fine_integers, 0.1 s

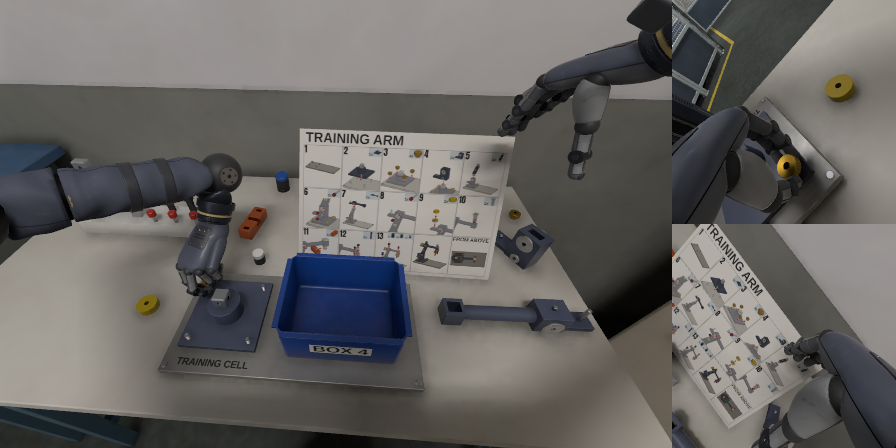R 491 -260 332, 0 0 -100, 94 34 0, 96, tips 15 -12 123, 21 106 124, 4 106 125, -13 107 122, -28 104 102. L 454 273 42, -1 1 -100, 95 -31 -1, 19, tips 16 -29 124, 24 -63 126, 6 -62 125, -10 -43 56, -22 -41 51. Base. Head 2 44. Camera 132 3 525, 72 3 -70, 4 -100 0
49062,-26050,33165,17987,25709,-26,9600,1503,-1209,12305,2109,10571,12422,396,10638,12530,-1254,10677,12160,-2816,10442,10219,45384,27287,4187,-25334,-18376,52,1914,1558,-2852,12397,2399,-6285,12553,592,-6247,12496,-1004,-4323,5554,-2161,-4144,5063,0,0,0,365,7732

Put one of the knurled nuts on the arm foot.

49033,-26047,33134,17988,25714,-29,9600,1492,-1200,12307,2112,10562,12425,393,10631,12533,-1256,10666,12164,-2816,10434,10224,45399,27299,4150,-27690,-14504,-19,405,1556,-4051,12147,2243,-5384,12305,589,-5739,12306,-1018,-4353,5527,-2117,-4143,5067,2,3,-3,365,7734
